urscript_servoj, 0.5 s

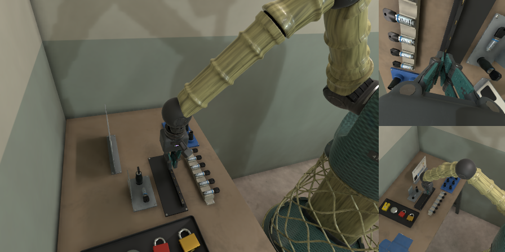R joints 137 0 -20 101 8 -39 85, 731 -429 71, -5 -13 -99, 96 -28 -1, 6. Torso joints 542. Base. Camera 1059 39 676, -51 -60 -61, -80 59 9
servoj([2.3926, 0.0059, -0.3457, 1.7606, 0.1429, -0.6763, 1.4830])
rq_move(241)
set_torso([0.542])
set_base([0.000, 0.000, 0.0000])

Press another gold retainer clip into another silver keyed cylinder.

servoj([2.3814, 0.0057, -0.3427, 1.7567, 0.1463, -0.6684, 1.4847])
rq_move(230)
